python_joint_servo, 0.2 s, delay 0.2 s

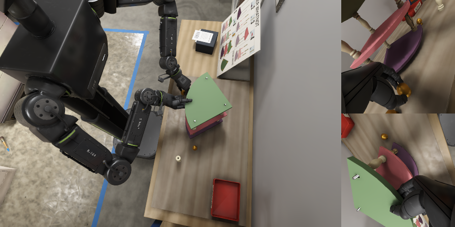R joints 32 28 -74 123 -9 -77 -116, 463 -2 233, 95 31 2, 2 1 -100, 7, tips 12 29 105, 20 49 105, 5 49 105, -9 36 47, -18 35 42. L joints 69 43 -126 110 1 -42 93, 412 133 55, 0 0 -100, -89 46 0, 19, tips 12 -24 104, 20 -56 105, 5 -53 106, -9 -36 47, -18 -35 42. Torso joints 925. Base. Camera 491 -308 941, -14 32 -94, 98 17 -8
right.servo_j([0.560, 0.487, -1.293, 2.149, -0.160, -1.342, -2.016])
right.gripper.move(0.007)
right.move_thumb(0.012, 0.029, 0.105)
right.move_index(0.020, 0.049, 0.105)
right.move_middle(0.005, 0.049, 0.105)
right.move_ring(-0.009, 0.036, 0.047)
right.move_little(-0.018, 0.035, 0.042)
left.servo_j([1.211, 0.758, -2.197, 1.917, 0.023, -0.737, 1.623])
left.gripper.move(0.019)
left.move_thumb(0.012, -0.024, 0.104)
left.move_index(0.020, -0.056, 0.105)
left.move_middle(0.005, -0.053, 0.106)
left.move_ring(-0.009, -0.036, 0.047)
left.move_little(-0.018, -0.035, 0.042)
torso.move(0.925)
base.move(0.000, 0.000, 0.000)

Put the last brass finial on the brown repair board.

right.gripper.move(0.000)
right.move_thumb(0.013, 0.048, 0.097)
right.move_index(0.018, 0.039, 0.101)
right.move_middle(0.004, 0.040, 0.101)
right.move_ring(-0.009, 0.036, 0.046)
left.servo_j([1.166, 0.740, -2.186, 1.861, 0.001, -0.710, 1.635])
left.gripper.move(0.004)
left.move_thumb(0.013, -0.033, 0.102)
left.move_index(0.019, -0.049, 0.103)
left.move_middle(0.005, -0.049, 0.104)
left.move_ring(-0.009, -0.036, 0.046)
left.move_little(-0.018, -0.035, 0.043)
